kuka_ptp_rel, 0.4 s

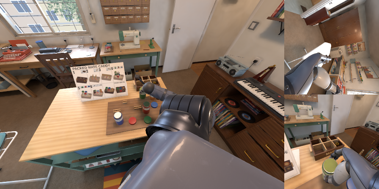R joints -28 43 22 123 7 -81 110, 390 -531 128, 50 -1 -86, -3 -100 -1, 52, tips 15 11 124, 24 77 126, 6 78 126, -10 40 59, -21 40 53. L joints 48 39 -8 132 9 -97 148, 555 337 574, 96 -23 17, -28 -86 42, 96, tips 15 12 123, 21 -106 124, 4 -106 125, -13 -107 122, -28 -104 102. Torso joints 779. Base. Head -57 47. Camera 93 -66 674, 37 -56 -74, -83 -55 0

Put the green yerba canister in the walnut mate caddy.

R: PTP_REL {A1 12.65, A2 9.10, A3 -1.12, A4 -12.40, A5 9.48, A6 -0.78, A7 -5.33}
R: GRIP(37.3)
R: SET_thumb({thumb_x 0.6, thumb_y -2.6, thumb_z 0.9})
R: SET_index({index_x -0.3, index_y 1.8, index_z 0.9})
R: SET_middle({middle_x 0.3, middle_y 1.7, middle_z 1.1})
R: SET_ring({ring_x 0.1, ring_y 1.0, ring_z -1.5})
R: SET_little({little_x -0.4, little_y 1.5, little_z -2.1})
L: PTP_REL {A1 -0.50, A2 0.13, A3 0.27, A4 0.23, A5 0.03, A6 0.20, A7 0.10}
SET_torso({t1 1.7})
